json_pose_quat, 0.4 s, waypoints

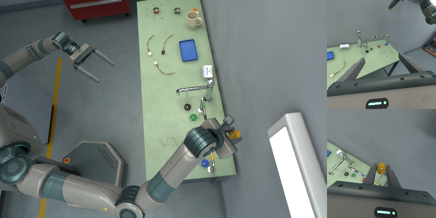R 756 -651 470, 61 -13 -78, -21 -98 0, 34. L 566 20 347, 28 -86 -43, -85 -42 31, 128. Camera 462 -713 1299, 18 36 -92, 76 -65 -10
{"right": {"position": [0.756, -0.651, 0.470], "rotation": [0.035, 0.938, -0.100, 0.330], "gripper": 0.034}, "left": {"position": [0.566, 0.020, 0.347], "rotation": [0.385, 0.758, -0.373, 0.371], "gripper": 0.128}}

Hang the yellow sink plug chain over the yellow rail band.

{"right": {"position": [0.734, -0.638, 0.311], "rotation": [0.044, 0.939, -0.129, 0.315], "gripper": 0.032}, "left": {"rotation": [0.385, 0.758, -0.373, 0.372]}}
